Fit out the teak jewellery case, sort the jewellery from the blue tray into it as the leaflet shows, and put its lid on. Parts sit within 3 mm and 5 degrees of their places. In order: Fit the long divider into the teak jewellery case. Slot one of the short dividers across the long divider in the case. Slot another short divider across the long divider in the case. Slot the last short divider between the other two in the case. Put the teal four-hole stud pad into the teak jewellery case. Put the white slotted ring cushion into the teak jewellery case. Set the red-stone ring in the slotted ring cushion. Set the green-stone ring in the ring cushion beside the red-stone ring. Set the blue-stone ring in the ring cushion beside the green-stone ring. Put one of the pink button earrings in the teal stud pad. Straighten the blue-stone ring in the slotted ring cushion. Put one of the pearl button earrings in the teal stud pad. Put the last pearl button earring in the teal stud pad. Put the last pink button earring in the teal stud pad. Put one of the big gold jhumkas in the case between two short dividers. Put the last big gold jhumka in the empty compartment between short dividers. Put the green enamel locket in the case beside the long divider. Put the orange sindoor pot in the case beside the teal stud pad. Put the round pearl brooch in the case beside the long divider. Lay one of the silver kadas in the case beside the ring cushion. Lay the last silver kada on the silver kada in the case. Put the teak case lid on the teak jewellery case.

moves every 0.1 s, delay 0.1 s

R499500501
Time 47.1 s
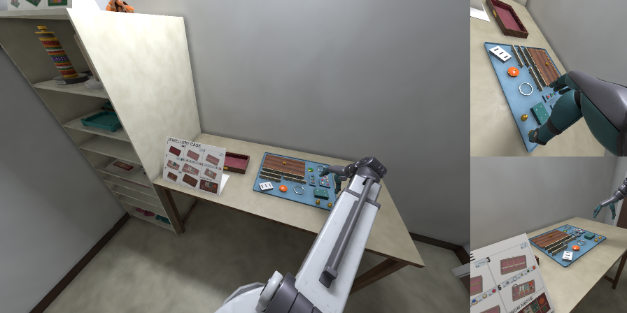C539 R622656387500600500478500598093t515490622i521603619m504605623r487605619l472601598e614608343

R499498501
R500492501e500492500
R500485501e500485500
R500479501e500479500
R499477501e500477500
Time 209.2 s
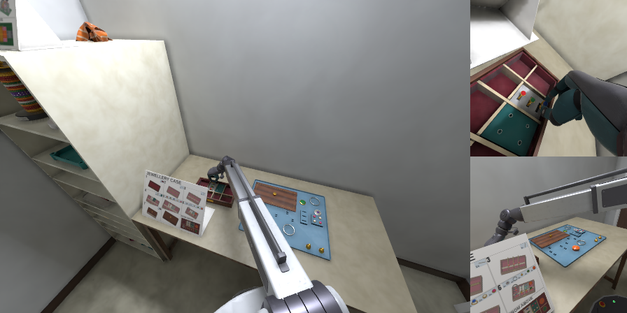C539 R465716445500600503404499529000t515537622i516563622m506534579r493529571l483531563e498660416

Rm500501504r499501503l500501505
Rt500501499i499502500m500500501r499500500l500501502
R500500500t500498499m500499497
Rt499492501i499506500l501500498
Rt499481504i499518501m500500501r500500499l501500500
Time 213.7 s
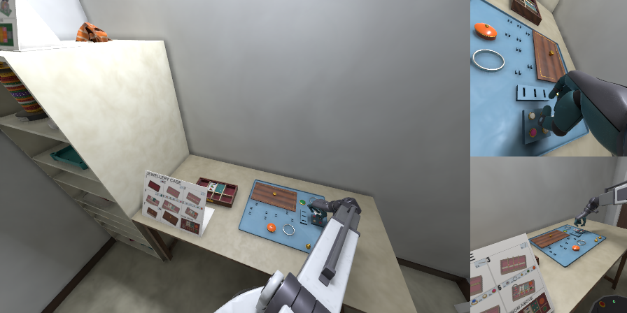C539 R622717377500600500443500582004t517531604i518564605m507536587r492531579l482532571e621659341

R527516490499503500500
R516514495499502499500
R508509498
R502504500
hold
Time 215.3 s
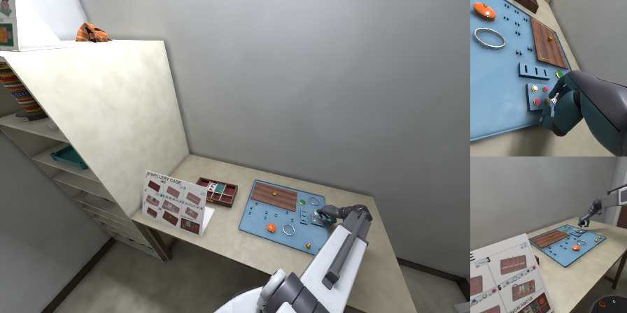C539 R633723372500600499446501584004t517531604i518564605m507536587r492531579l482532571e632664337

hold
R495505499
R491510497
R491513497
R494514499499500500500
R497513500
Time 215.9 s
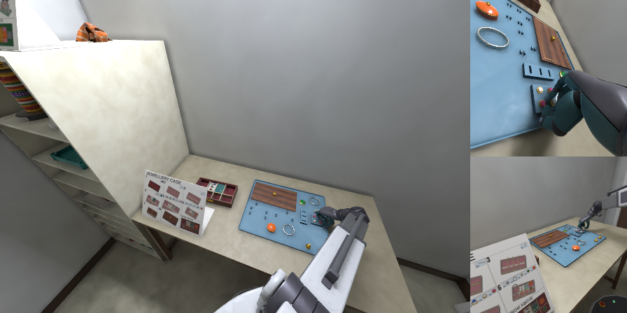C539 R630727371500600499446501584004t517531604i518564605m507536587r492531579l482532571e630667336

R499508500
R500504500
hold
hold
Rt500503500i500497499
Rt500505500i500495499
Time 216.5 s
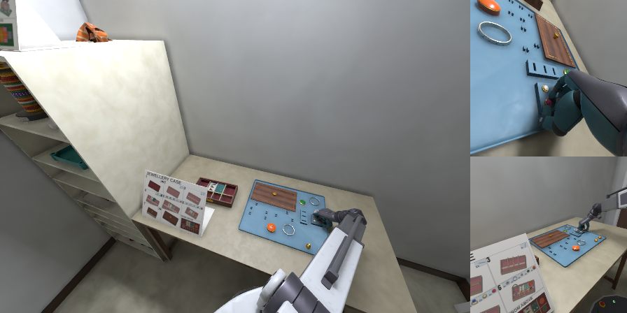C539 R630730371500600499446501584004t517531604i518564605m507536587r492531579l482532571e629670336

hold
Rt500502500i501496499
Rt500500499i500499499m500500499r500500499l500501500
Rt501502498i501497498m500498496r500499496l501500497
Rl502499496
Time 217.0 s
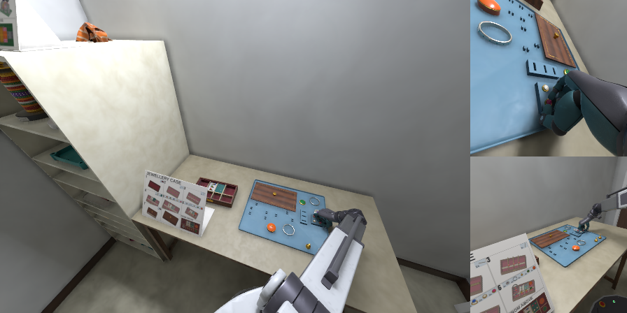C539 R630730371500600498446501584000t517534604i519560604m507536586r492531578l482532570e629670336

Rt501504499i501496499m500498496r500499496
Rt500503499m500498496r500499496l501499496
Rt500504498m500498496r500499496l501499496
Rt500505498i500496499m500499496r500499496
R500499501i500495498m500499496r500499496l501500496
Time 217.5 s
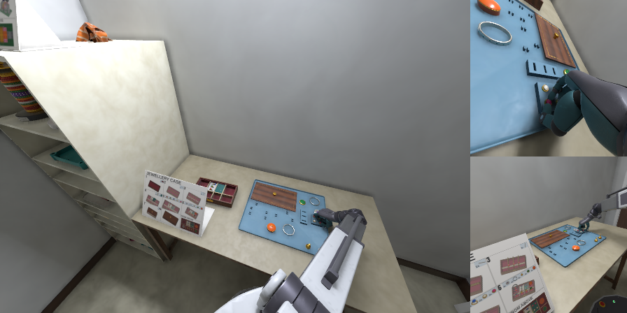C539 R630730371500600498446501584000t518535604i519559603m507533580r492530573l483530564e629670336

R499497501m500499496r500499496
R499496501m500499496r500499496l501500497
R499494501m500499496r500499496l501500497
R500494501
R500494500i501496498m500500497r500500496l500501499
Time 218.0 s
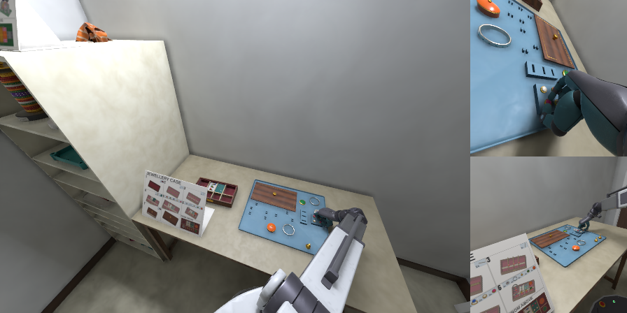C539 R629728371500600498447501584000t518535604i519559604m507532574r492528567l484530559e629668336

R500495500t500502498i501497498m500501499r499501498l500501501
Rm500501502r499501500l500501503
Rm500501504r499501502l500500504
R499500501m500501504r500501502l500500504
hold
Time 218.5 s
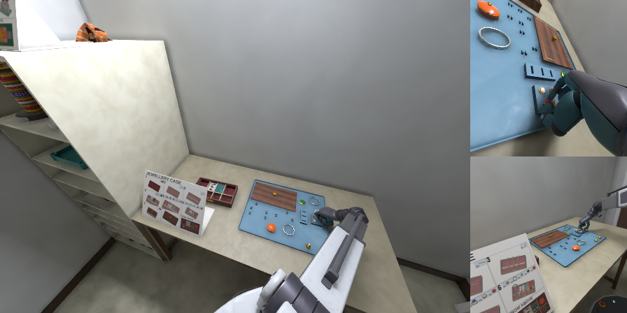C539 R630727371500600498446501584000t518536604i519559604m507533575r492529568l483531560e629667336

R499498501
R499495501
R498487501m500500502r499500500l501500502
R495477502
R485473507
